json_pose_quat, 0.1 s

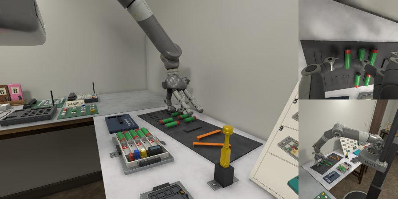R 657 169 28, 1 -17 -99, 2 -98 17, 20, tips 0 -23 158, 30 122 159, 0 20 160, -30 123 158. Camera 184 -407 270, 47 85 -24, 87 -49 -3
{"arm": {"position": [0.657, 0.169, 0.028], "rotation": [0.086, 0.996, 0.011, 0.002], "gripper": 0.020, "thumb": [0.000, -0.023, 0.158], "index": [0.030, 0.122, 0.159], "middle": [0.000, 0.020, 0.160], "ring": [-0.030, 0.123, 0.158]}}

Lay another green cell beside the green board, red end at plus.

{"arm": {"position": [0.657, 0.167, 0.020], "gripper": 0.012, "thumb": [0.000, -0.019, 0.158], "index": [0.030, 0.125, 0.157], "middle": [0.000, 0.015, 0.160], "ring": [-0.030, 0.125, 0.157]}}
